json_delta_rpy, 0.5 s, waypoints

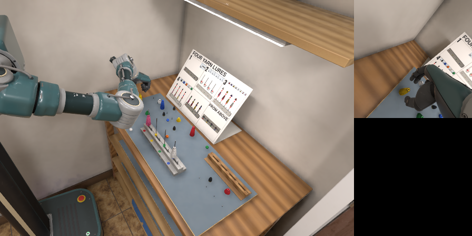R 542 204 84, -1 -1 -100, 92 39 -1, 43, tips 15 18 124, 24 76 126, 6 76 125, -10 40 66, -21 39 59. Camera 239 -706 750, 39 65 -66, 89 -44 10

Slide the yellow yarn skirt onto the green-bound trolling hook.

{"arm": {"position": {"x": -0.3, "y": -0.1, "z": -18.8}, "rotation": {"roll": 0.3, "pitch": -0.3, "yaw": 0.0}, "grip": 0.34, "thumb": {"thumb_x": 0.0, "thumb_y": 5.0, "thumb_z": 0.0}, "index": {"index_x": 0.0, "index_y": -6.0, "index_z": 0.0}, "middle": {"middle_x": 0.0, "middle_y": -4.0, "middle_z": 0.0}, "ring": {"ring_x": 0.0, "ring_y": 0.5, "ring_z": -0.2}, "little": {"little_x": 0.2, "little_y": 0.0, "little_z": 0.0}}}
